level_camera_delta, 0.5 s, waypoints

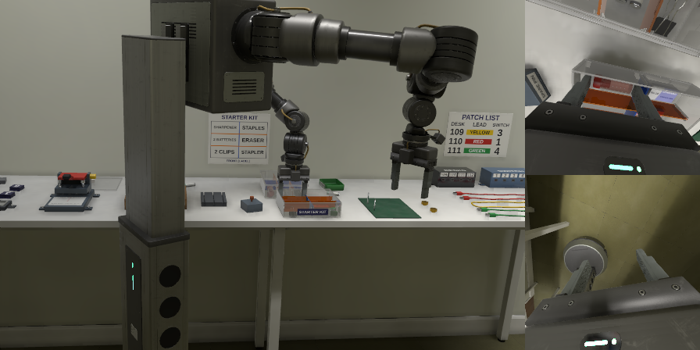R 408 397 1358, 0 100 0, 67 0 -74, 81. L 136 602 1879, 0 100 0, 99 0 13, 73. Base. Camera 1431, 1 27 96, 100 -4 0

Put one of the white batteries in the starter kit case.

L500485500500500500496 B500500500
